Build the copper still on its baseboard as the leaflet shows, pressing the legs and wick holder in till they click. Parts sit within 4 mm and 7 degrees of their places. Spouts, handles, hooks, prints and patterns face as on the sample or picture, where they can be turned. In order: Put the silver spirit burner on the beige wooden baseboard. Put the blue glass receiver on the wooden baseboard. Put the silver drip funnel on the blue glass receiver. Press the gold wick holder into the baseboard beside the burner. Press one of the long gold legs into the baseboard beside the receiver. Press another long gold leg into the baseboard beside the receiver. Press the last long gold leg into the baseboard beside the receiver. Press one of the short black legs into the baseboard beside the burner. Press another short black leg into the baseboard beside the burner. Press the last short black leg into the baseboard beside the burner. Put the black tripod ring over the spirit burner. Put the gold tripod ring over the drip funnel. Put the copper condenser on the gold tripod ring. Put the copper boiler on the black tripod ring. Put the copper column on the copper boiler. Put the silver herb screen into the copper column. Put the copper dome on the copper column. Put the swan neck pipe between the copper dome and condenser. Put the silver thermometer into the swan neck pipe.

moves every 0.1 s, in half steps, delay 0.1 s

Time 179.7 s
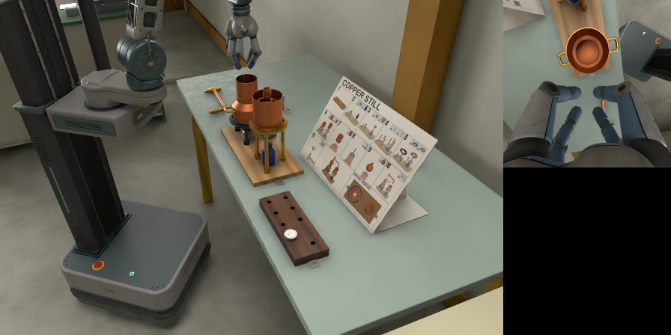C536 R486640590500600499422501563034t500473657i526500657m500527657r474500657e434547553

R536564573t500509496i485500494m500486494r515500493
R550566562t500501500i498500499m500498499r503500499
R564564550t500504499i493500497m500493497r507500497
R575560539t500496502i504500502m500504502r496500502
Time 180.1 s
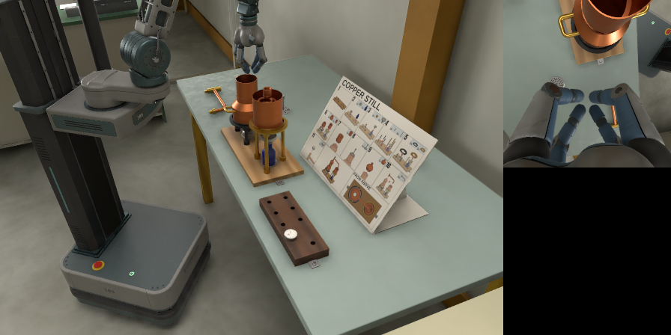C536 R495654605500600499422500563020t500479655i518500654m500518654r484500654e447556568

R584558531t500504498i494500498m500494498r506500498
R586556524t500498501i503500502m500504502r497500502
R581554521t500504499i496500499m500496499r504500499
R572550517t500506498i492500497m500492497r508500497
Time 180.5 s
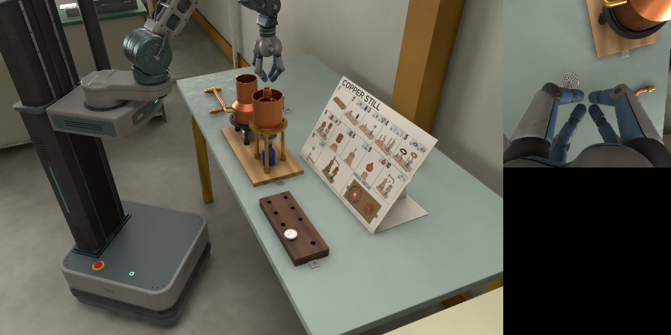C536 R512666612499600499422500563019t500479655i517500654m500518654r485500654e461569577

R552548512t500497502i507500503m500506503r492500503
R532542507
R517524502
hold
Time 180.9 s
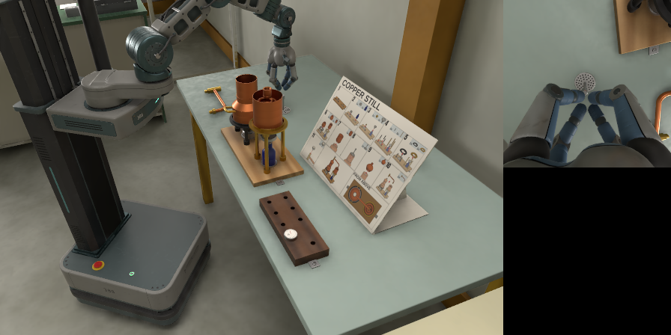C536 R521676615499600499422500563024t500478657i521500656m500521656r480500656e467578581

hold
hold
R500520498
R500538498
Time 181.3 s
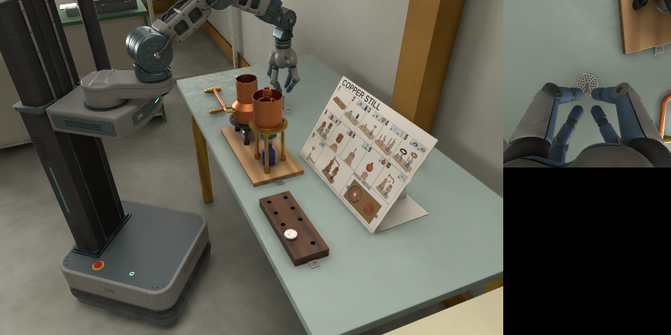C536 R522676615500600500422500563028t500477657i524500657m500524657r477500657e467578581

R500540498
R500530500
R500516500
hold
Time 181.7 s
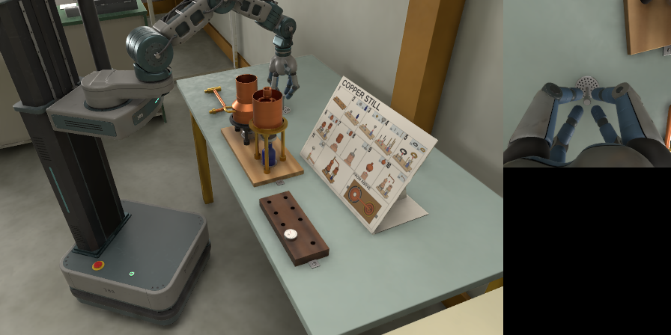C536 R522684615500600500422500563028t500477657i524500657m500524657r477500657e469582582

hold
hold
Rt500505500i496500500m500496500r504500500
hold
Ri496500500m500496500r504500500
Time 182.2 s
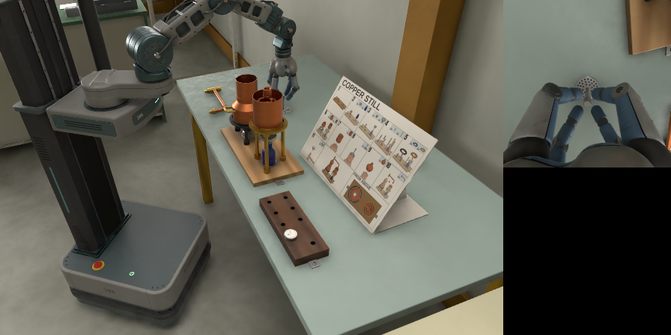C536 R522684615500600500422500563025t500479657i522500657m500522657r478500657e469582582

Rt500505500i495500500m500496500r504500500
Rt500505500m500496500r504500500
Rt500505500i495500500m500496500r504500500
Rt500505500i495500500m500496500r504500500
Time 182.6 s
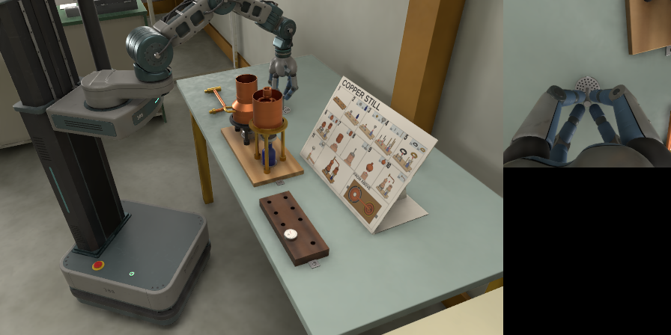C536 R522684615500600500422500563014t500485657i517500657m500518657r482500657e469582582

Rt500505500i495500500m500496500r504500500
Rt500499500i501500500m500501500r504500500
Rt500502499i498500499m500498499r501500499
Rt500507496i489500495m500489495r509500495
Rt500514493i480500489m500481490r516500490
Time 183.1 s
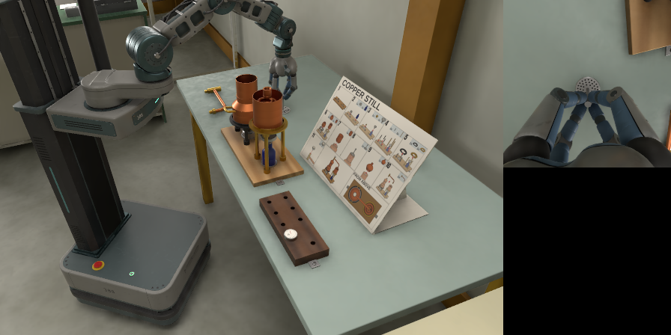C536 R522684615500600500422500563009t500488657i514500657m500515657r486500657e469582582

Rt500512493i482500490
Rm500483491
Rt500511494r515500492
hold
hold
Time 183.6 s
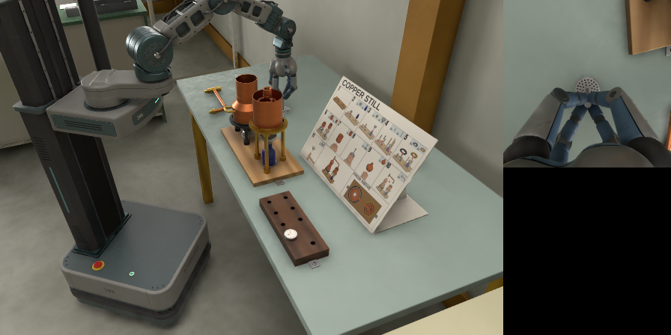C536 R522684615500600500422500563008t500488657i514500657m500515657r487500656e469582582

R498468499
R497436497
R496408493t500512494i482500490m500482490r516500491
R491398488i481500489m500481489r517500490
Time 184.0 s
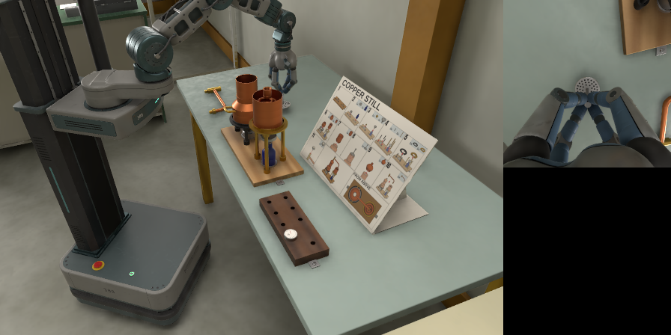C536 R521673614501600500422501563008t500488657i514500657m500515657r487500656e466575580

R485392479t500514492i479500487m500479487r519500488
R480394470t500515491i477500486m500476486r522500487
R476400459r521500487
R468406452
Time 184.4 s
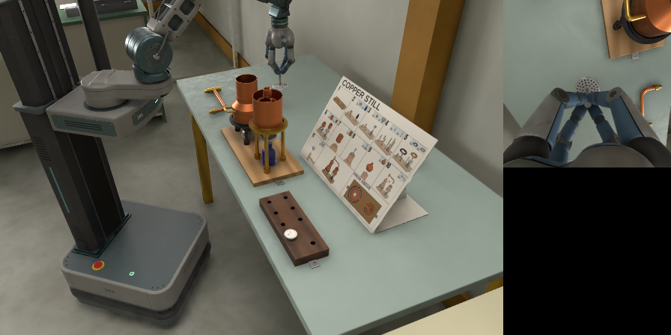C536 R517650608501600500422501563007t500488657i513500657m500515657r487500656e458563572

R464410445
R458416438
R455424433
R453430427
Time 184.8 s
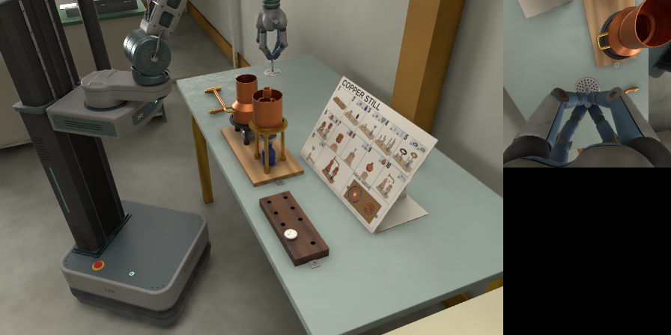C536 R509633595501600500422501563007t500488657i513500657m500515657r487500656e446552560

R451434424
R448438422
R448444420
R447452418
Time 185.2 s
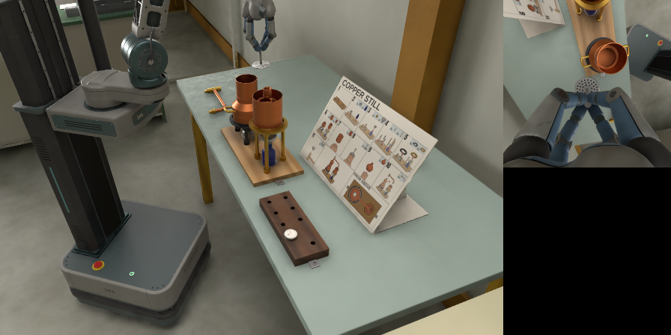C536 R498619579501600500423501563007t500488657i513500657m500515657r487500656e433546547

R448474422e444488439
R452498429
R470526454
R487540481
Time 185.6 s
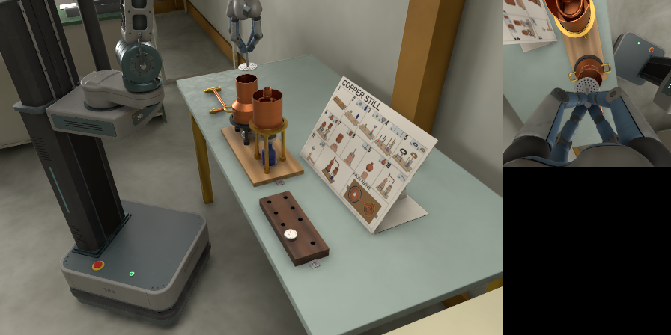C536 R489618565501600500423501563007t500488657i513500657m500515657r487500656e422544537

R497532497
hold
hold
hold
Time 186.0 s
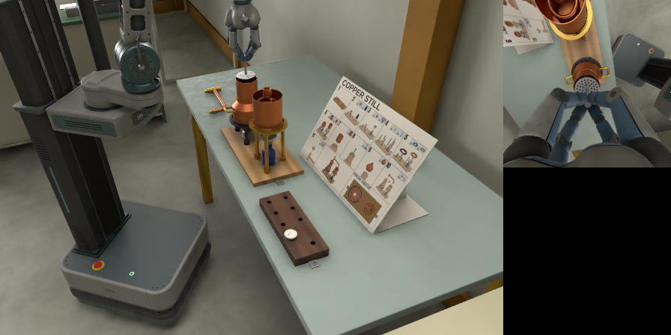C536 R488622564500600500422500563007t500489657i513500657m500515657r487500656e423544537

R502514501
R502530501502500501500
R502540500
R501540498
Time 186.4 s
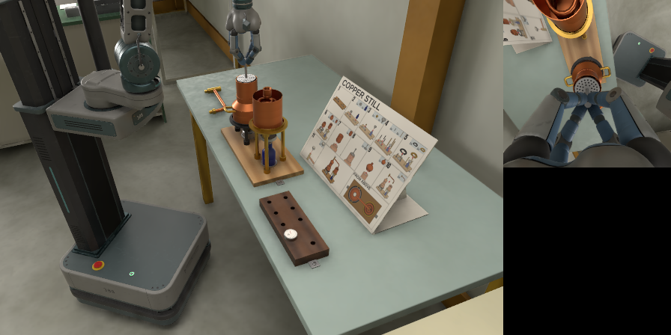C536 R489628564499600501422499563007t500489657i513500657m500515657r487500656e425544537

R500536500
R498532500
R500526500
R500520500t500514492i477500485m501476485r521500488
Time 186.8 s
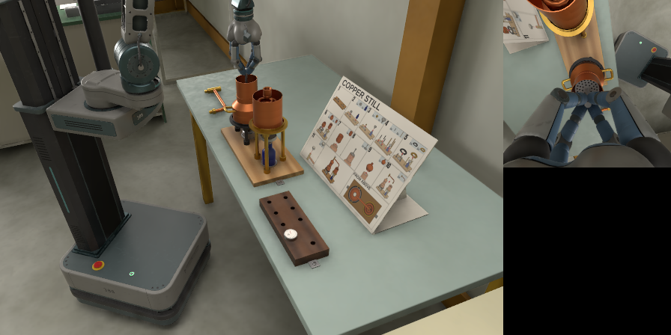C536 R489635564499600501422499563007t500489657i513500657m500515657r487500656e426545538

R500516500
R500514500
R500514500
R498514500
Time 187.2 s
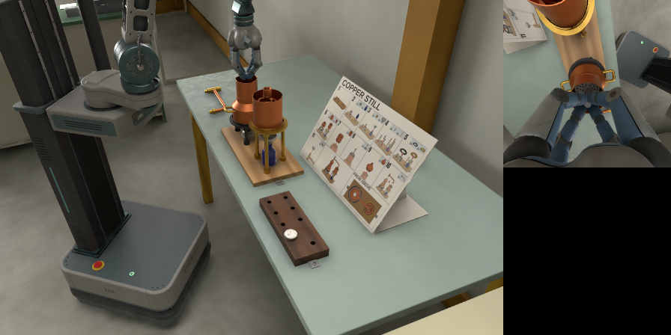C536 R489638564499600501422499563007t500488657i513500657m500515657r487500657e428545538

R500508500
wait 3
Rt500507496i488500493m500487493r511500494
Rt500501500i499500500m500501500r501500500
Rt500498500i502500500m500502500r498500500
Rt500496500i504500500m500504500r496500500
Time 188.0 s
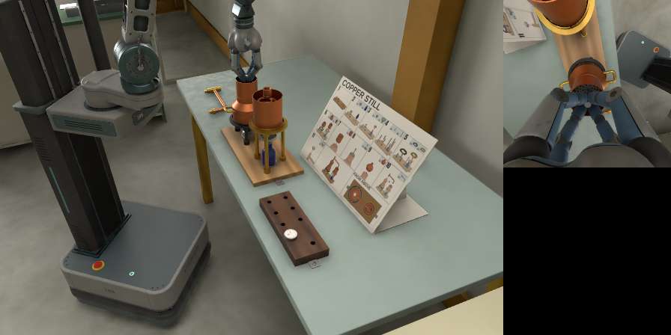C536 R489639564500600501422499563011t500487657i515500658m500517658r485500657e428545538

R500502500t500496499i504500499m500503499r496500499
hold
Rt500497500i502500500m500501500r498500500
Rt500497501r499500501
Rr499500501
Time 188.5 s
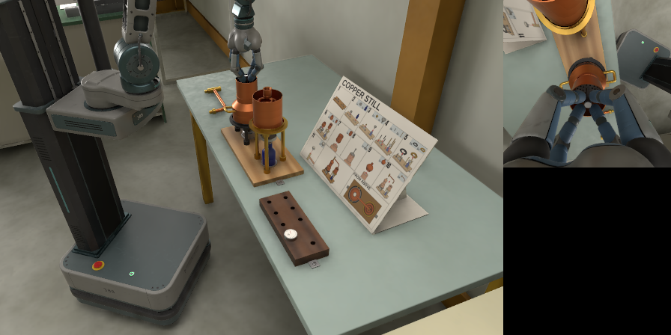C536 R489640564500600501422499563019t500482657i519500657m500520657r481500657e428545538

hold
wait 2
R498490500
R498470500
R500466500
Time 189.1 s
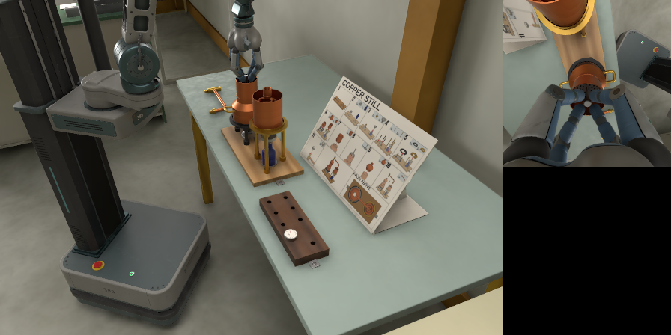C536 R488637565500600501422499563020t500481657i519500657m500520657r481500657e427545538

hold
R502496500
R500500500
hold
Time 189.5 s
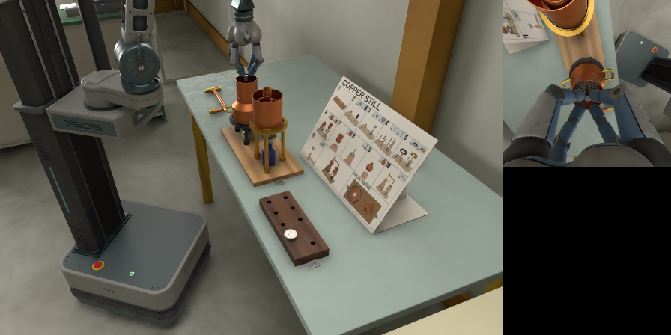C536 R489635564500600501422499563020t500481657i519500657m500520657r481500657e426545537

R504496516t500488500i513500500m500512500r488500500
R515490544t500476500i524500500m500524500r476500500
R524482572500502500500t500470500i535500500m500534500r465500500
R529478594t500469500i533500500m500533500r467500500
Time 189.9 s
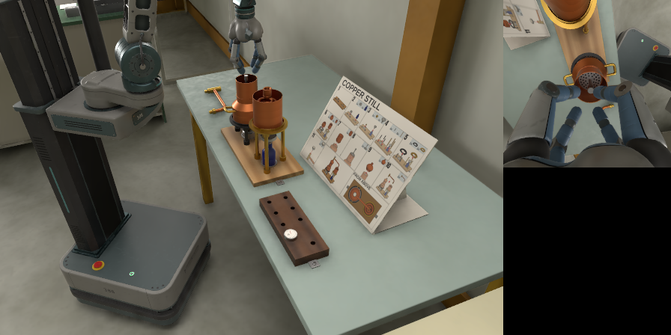C536 R491632573500600501423499564059t500460658i538500658m500538658r462500658e430546542

R531476604500502498500t500479500
R534476605
R533476603
R533476603501502498500r498500500
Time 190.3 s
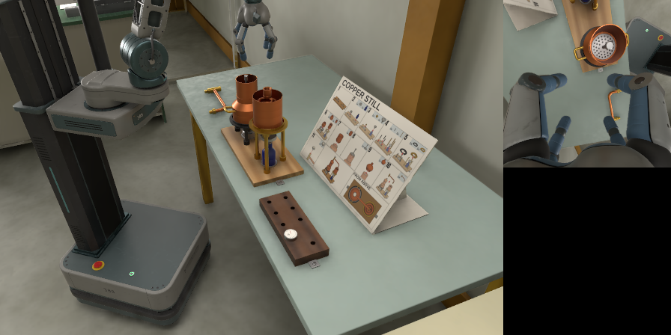C536 R498627595500600500423500564102t500440658i560500657m500560657r440500658e439549556

R531478602
R528478596
R524480583
R520484565
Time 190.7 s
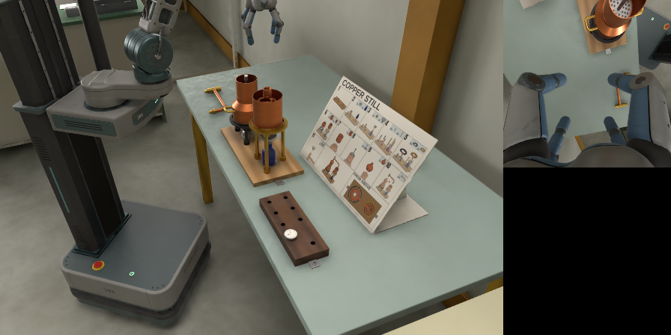C536 R504622615501600501424500565102t500440658i561500657m500561657r440500658e446554571

R514490542
R506496517
hold
hold
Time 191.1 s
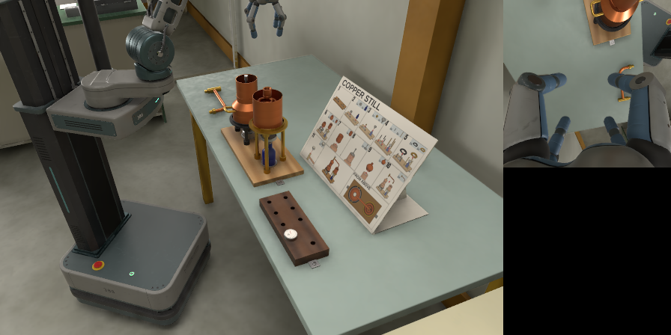C536 R506621621501600501424500565102t500440658i561500657m500561657r440500658e448556576

hold
hold
R500500500 B502500495
B506500487
B511500477
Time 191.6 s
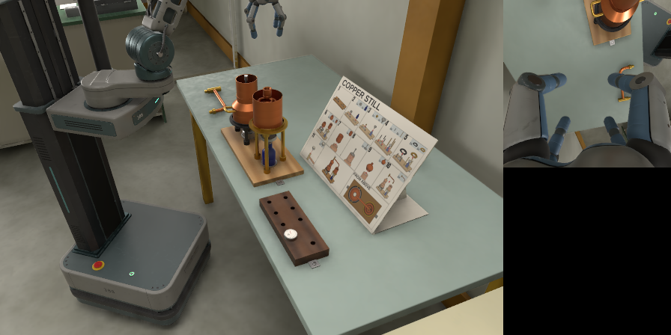C536 R507621620501600501424500566102t500440658i561500657m500561657r440500658e450555574

R503500495502502500500 B515500468
B518499460
B522499452
B526499446
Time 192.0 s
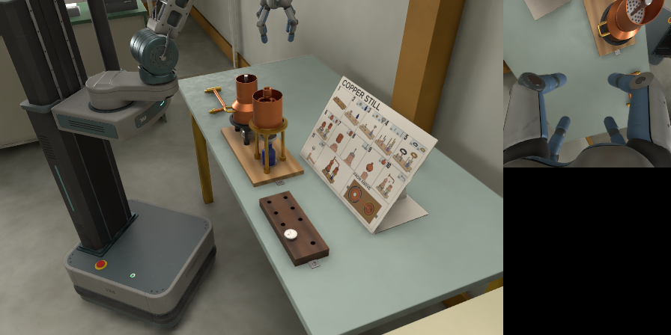C536 R520621601502600501433500574102t500440658i561500657m500561657r440500658e458555560

R501502498 B529498440
B531498433
B533498429
B535498426
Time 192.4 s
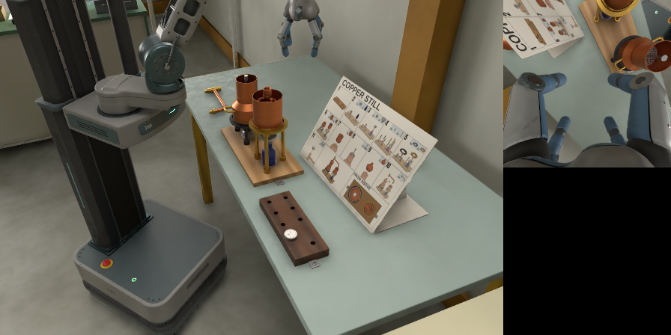C536 R537621564502600501448500586102t500440658i561500657m500561657r440500658e469555535

B536497423
B537497421
R499498496 B537497421
B537497422
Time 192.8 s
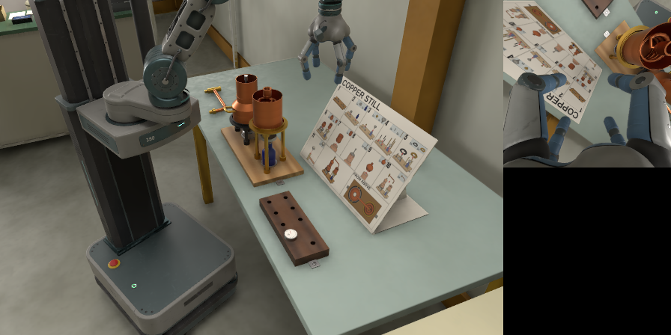C536 R549621515502600501470500595102t500439658i561500657m500561657r440500658e476555502

B536497423
B535497427
B533497431
R500500502 B531497436
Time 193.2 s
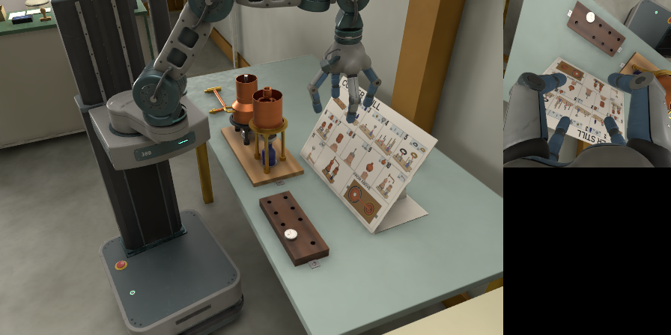C536 R548621465502600500494500600102t500439658i561500657m500561657r440500658e474555471

B528498441
B525498448
B521498455
R499498502 B518498462
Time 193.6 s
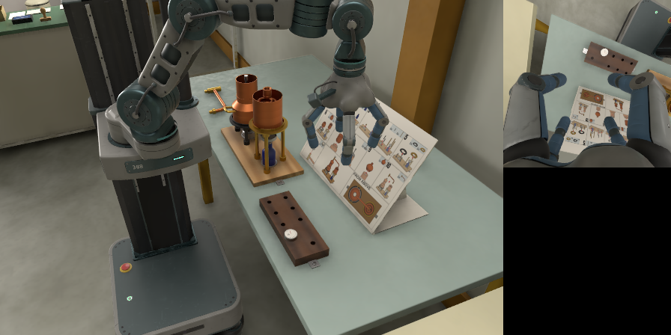C536 R539621428502600500512500599102t500439658i561500657m500561657r440500658e469555449

B514499470
R501500504 B510499478
B506499486
R501500504 B503499495
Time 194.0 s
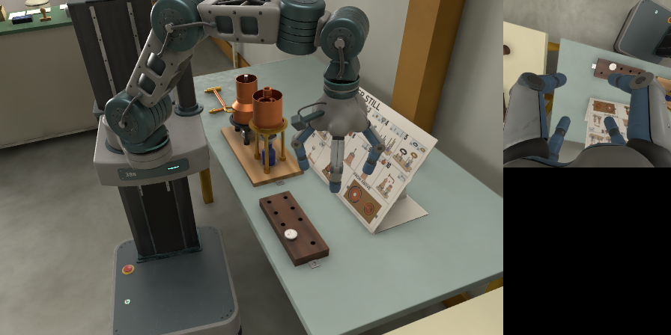C536 R534621413502600500520500598102t500439658i561500657m500561657r440500658e465555440

B503499505
B508499516
B514499528
R501500498 B520500542
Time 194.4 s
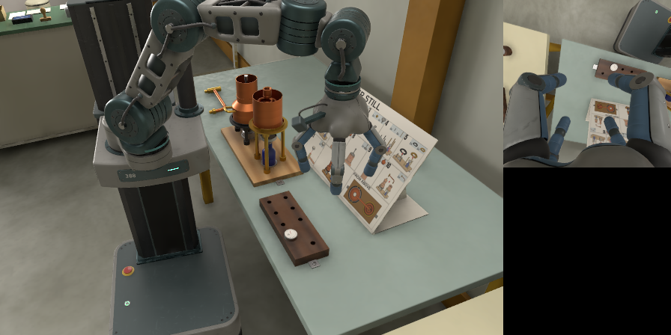C536 R536621413502600500518500598102t500439658i561500657m500561657r440500658e468555439

R502500501 B525500554
R503500503 B529501564
R500500500500498500500 B532502573
R500500502 B536503580
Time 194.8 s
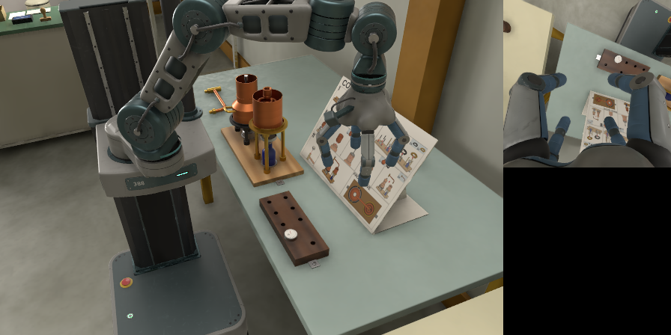C536 R552621422502600500503500600102t500439658i561500657m500561657r440500658e482555438

B538503583
B540503584
B540504585
B540504586
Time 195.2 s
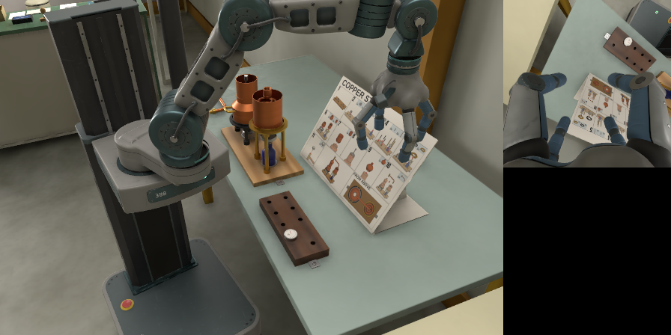C536 R572621442502600501479500598102t500439658i561500657m500561657r440500658e501555441

R500500502 B540504582
B538504576
B535504571
B532503564
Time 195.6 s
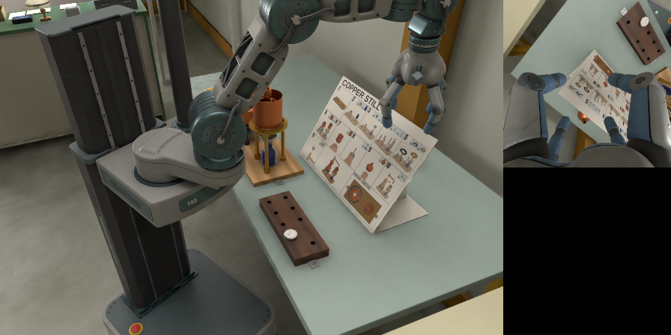C536 R588621466502600501456500590102t500439658i561500657m500561657r440500658e518555449

B529503554
B524503545
R500498498 B519502535
R500498498 B513502523
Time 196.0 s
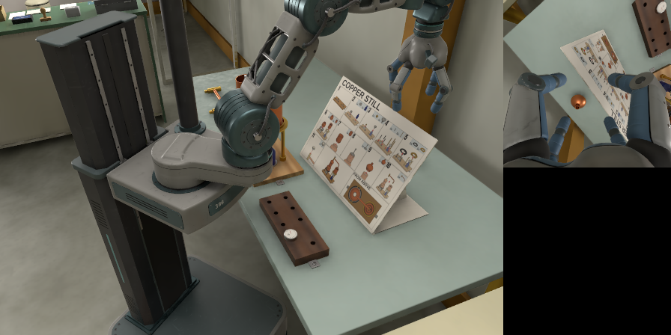C536 R595621486502600501442500581102t500439658i561500657m500561657r440500658e529555456

R501500496500502500500 B508502513
R499500496
hold
hold
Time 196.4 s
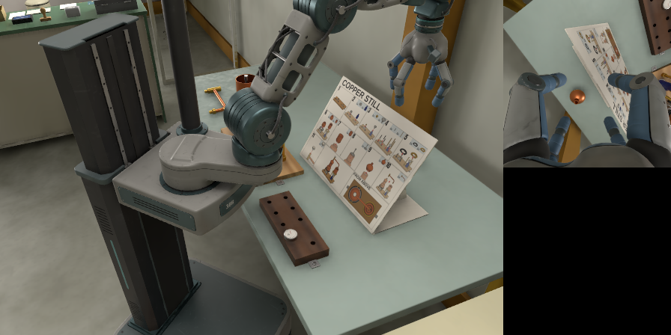C536 R597621489502600501440500580102t500439658i561500657m500561657r440500658e531555456

hold
R525516517 B500500500
R549530533
R566546552500500498500
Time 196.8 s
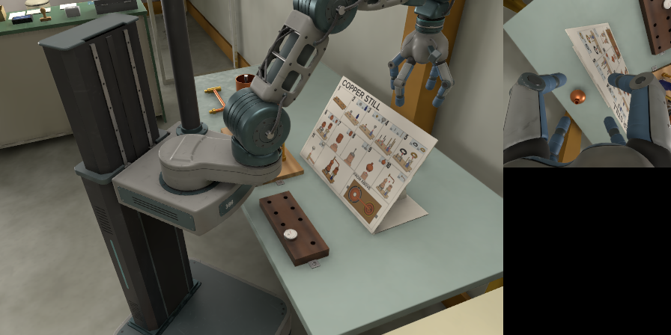C536 R600623490502600501440500580102t500439658i561500657m500561657r440500658e536559460

R569552564501502496500
R558554577502502493500
R546558586502500493500
R525560593
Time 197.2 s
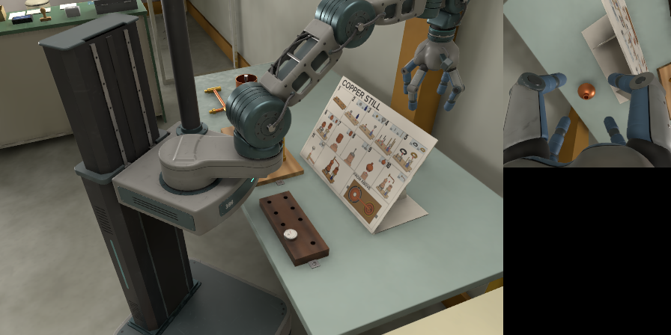C536 R614636507504600502441501581102t500439658i561500657m500561657r440500658e546573474

R506562593
R501576580500502500500
R504590559499502502500
R508598531
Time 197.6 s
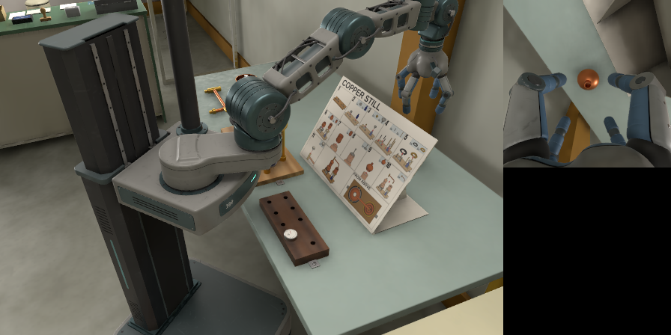C536 R615649522504600502441501581102t500439658i561500657m500561657r440500658e550586487

R508596515
R507580502501500498500
R504562501
R502534501
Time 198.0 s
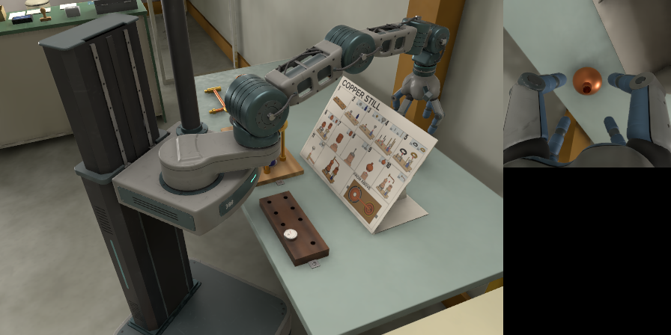C536 R616670525503600502441501581102t500439658i561500657m500561657r440500658e552594489

hold
hold
hold
R500530498501500498500
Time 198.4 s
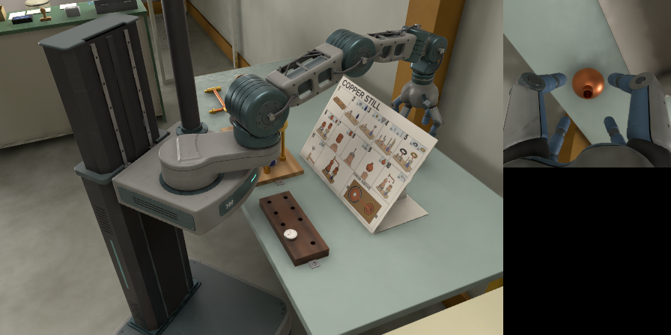C536 R617671525504600502441501581102t500439658i561500657m500561657r440500658e552594489

R500560498503500495500
R498578499
R500574500
R500564500500500498500
